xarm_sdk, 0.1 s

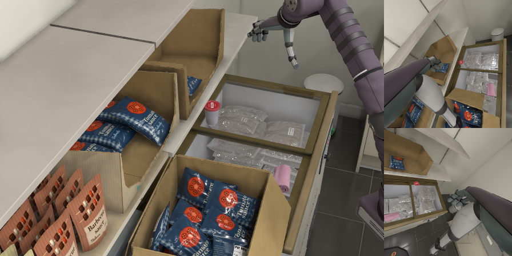R 406 82 414, 0 0 -100, 100 0 0, 114, tips 15 -24 137, 21 109 141, 4 109 141, -13 110 136, -28 111 118. L 381 452 332, 0 0 -100, -100 0 0, 114, tips 15 48 120, 21 -133 123, 4 -134 123, -13 -134 119, -31 -134 100. Camera -785 1245 1133, 73 -32 -61, -41 -91 -1
right.set_servo_cartesian([406.4, 82.2, 414.2, -179.9, 0.1, 90.0])
right.set_gripper_position(850)
right.move_thumb(15.1, -24.4, 137.4)
right.move_index(21.1, 109.2, 140.6)
right.move_middle(3.9, 109.5, 140.5)
right.move_ring(-12.6, 110.0, 135.9)
right.move_little(-28.1, 111.1, 118.1)
left.set_servo_cartesian([381.4, 452.0, 332.3, 179.9, -0.1, -90.0])
left.set_gripper_position(850)
left.move_thumb(15.0, 48.3, 119.8)
left.move_index(21.2, -133.1, 123.3)
left.move_middle(3.9, -133.6, 123.0)
left.move_ring(-12.7, -134.3, 118.8)
left.move_little(-30.9, -133.5, 100.2)

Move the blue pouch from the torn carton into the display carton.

right.set_servo_cartesian([406.3, 82.1, 414.6, -180.0, 0.1, 90.0])
left.set_servo_cartesian([396.5, 450.8, 324.4, 181.0, 2.1, -92.5])
left.move_thumb(14.9, 48.5, 119.7)
left.move_index(21.1, -133.1, 123.2)
left.move_middle(3.9, -133.8, 122.8)
left.move_ring(-12.6, -134.0, 119.2)
left.move_little(-30.7, -133.7, 100.2)
